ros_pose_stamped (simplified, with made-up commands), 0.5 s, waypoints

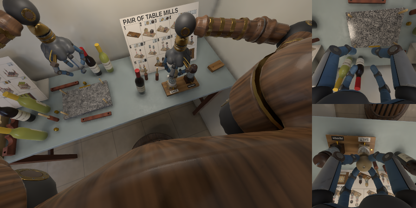R 483 -282 1036, 0 0 -100, 67 74 0, 43, tips 0 -31 179, 31 0 179, 0 31 179, -31 0 178. L 651 252 1099, 0 0 -100, -66 75 0, 68, tips 0 44 179, 44 0 179, 0 -44 179, -44 0 179. Base. Camera 91 -20 1619, 36 -13 -92, -34 -94 0
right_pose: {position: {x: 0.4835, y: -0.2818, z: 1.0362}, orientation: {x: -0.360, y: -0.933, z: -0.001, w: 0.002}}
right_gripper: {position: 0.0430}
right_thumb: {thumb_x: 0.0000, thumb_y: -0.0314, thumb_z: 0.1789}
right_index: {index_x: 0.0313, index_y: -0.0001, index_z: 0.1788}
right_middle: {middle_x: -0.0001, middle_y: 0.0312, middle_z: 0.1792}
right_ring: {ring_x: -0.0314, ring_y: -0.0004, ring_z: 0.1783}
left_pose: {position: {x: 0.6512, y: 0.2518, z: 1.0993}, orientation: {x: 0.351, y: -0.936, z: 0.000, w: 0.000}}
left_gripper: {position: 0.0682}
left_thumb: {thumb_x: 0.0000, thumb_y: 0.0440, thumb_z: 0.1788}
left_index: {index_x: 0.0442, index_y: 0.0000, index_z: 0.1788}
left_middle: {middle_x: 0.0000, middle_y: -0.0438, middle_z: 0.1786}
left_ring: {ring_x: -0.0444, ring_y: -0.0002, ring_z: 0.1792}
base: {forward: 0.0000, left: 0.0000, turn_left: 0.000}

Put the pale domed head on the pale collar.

right_pose: {position: {x: 0.4833, y: -0.2821, z: 1.0235}, orientation: {x: -0.360, y: -0.933, z: -0.001, w: 0.001}}
right_gripper: {position: 0.0282}
right_thumb: {thumb_x: 0.0000, thumb_y: -0.0230, thumb_z: 0.1752}
right_index: {index_x: 0.0192, index_y: 0.0007, index_z: 0.1737}
right_middle: {middle_x: 0.0002, middle_y: 0.0179, middle_z: 0.1737}
right_ring: {ring_x: -0.0210, ring_y: -0.0006, ring_z: 0.1742}
left_pose: {position: {x: 0.6514, y: 0.2516, z: 1.0993}, orientation: {x: 0.351, y: -0.936, z: 0.000, w: 0.000}}
left_thumb: {thumb_x: 0.0000, thumb_y: 0.0441, thumb_z: 0.1787}
left_index: {index_x: 0.0444, index_y: 0.0000, index_z: 0.1787}
left_middle: {middle_x: 0.0000, middle_y: -0.0435, middle_z: 0.1785}
left_ring: {ring_x: -0.0447, ring_y: -0.0002, ring_z: 0.1791}
base: {forward: 0.0000, left: 0.0001, turn_left: 0.000}
